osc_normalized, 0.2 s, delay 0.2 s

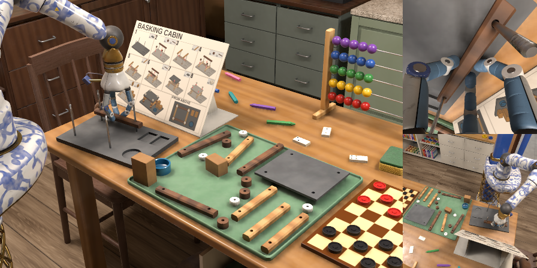R 514 -81 52, -6 0 -100, 98 -18 -6, 20, tips 0 -25 147, 12 8 145, -12 8 145. Base. Camera -806 -999 840, 79 37 -48, 41 -91 -4

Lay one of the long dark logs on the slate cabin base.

[0.001, -0.005, -0.017, 0.000, 0.000, 0.000, 0.73, 0.000, -0.043, 0.016, 0.005, 0.033, 0.010, -0.005, 0.027, 0.007, 0.000, 0.000, 0.000]
